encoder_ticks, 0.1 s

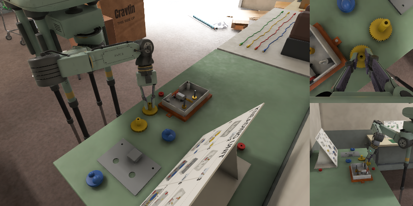R joints 59 107 -80 141 88 -95 -59, 588 15 39, 31 -24 -92, -61 -79 0, 19. Torso joints 620. Base. Camera 1060 -445 622, -52 54 -66, 74 67 -3
2723,3261,1138,3658,3050,968,1372,19,620,0,0,2048

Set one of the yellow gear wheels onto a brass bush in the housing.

2723,3263,1146,3655,3058,964,1370,10,621,0,0,2048
